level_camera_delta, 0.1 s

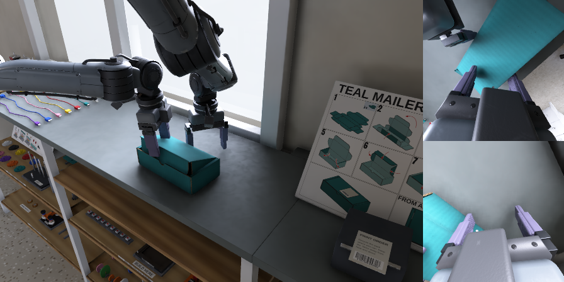R -23 538 857, 0 100 0, 96 0 29, 93. L -152 479 786, 7 99 8, -23 9 -97, 73. Base. Camera 565, -1 52 86, 100 2 0

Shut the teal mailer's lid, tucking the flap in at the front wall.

R499501498500500500501 L498504499498499500498
